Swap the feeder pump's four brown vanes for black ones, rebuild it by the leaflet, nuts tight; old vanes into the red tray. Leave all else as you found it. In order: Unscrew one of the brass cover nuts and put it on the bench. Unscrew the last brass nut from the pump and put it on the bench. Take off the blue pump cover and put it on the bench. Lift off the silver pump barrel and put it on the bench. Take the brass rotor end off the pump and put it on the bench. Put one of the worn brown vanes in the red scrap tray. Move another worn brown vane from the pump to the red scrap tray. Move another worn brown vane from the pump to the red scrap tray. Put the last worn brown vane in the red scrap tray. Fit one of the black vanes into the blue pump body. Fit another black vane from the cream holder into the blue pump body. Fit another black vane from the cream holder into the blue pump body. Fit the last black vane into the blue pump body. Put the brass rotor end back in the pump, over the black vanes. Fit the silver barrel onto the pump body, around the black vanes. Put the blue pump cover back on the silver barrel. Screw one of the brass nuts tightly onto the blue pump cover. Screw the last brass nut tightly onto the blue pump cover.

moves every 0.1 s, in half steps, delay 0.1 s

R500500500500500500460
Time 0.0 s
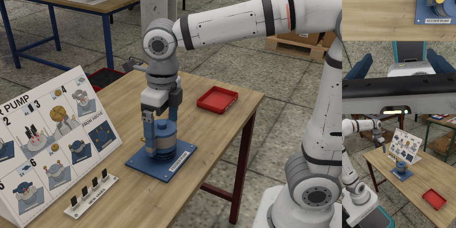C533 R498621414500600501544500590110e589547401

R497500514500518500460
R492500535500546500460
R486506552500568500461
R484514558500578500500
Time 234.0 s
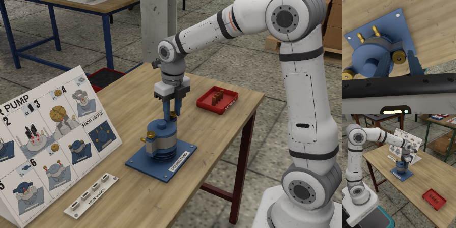C533 R505652478500600501560500580033e567552421

R500500500500382500500
R500500500500382500500
R500500500500382500500
R500500500500382500500
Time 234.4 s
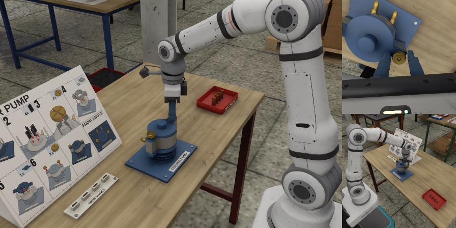C533 R505652478500600500480500598033e567552422

R500498500502382500500
R500498500502382500500
R500500500500382500500
R500500500500382500500
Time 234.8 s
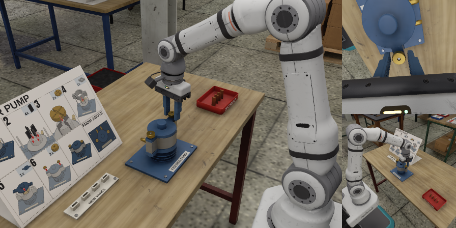C533 R505651478500600500414500551033e567552422

R500500500500382500500
R500498500502382500500
R500500500500384500500
R500500500500390500500
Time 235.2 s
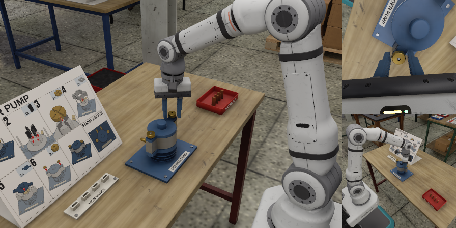C533 R505651478500600501404500470033e567552422

R502500500500428500500
hold
hold
R500500500500500500467
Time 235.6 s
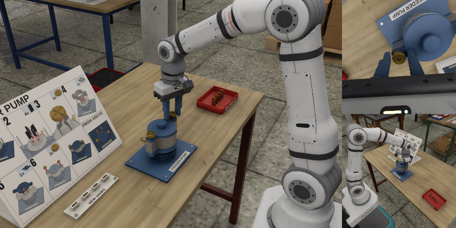C533 R505652478500600501419500442033e567552421

hold
hold
hold
hold
hold
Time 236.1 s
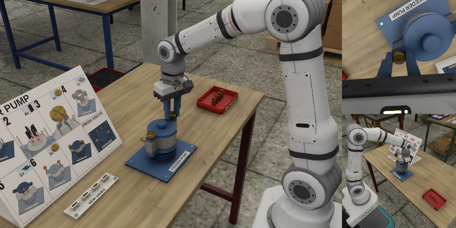C533 R505652478500600501419500442025e567552421

R500500500500508500500
R500500500500548500500
R500500500500590500500
R500500500500612500500
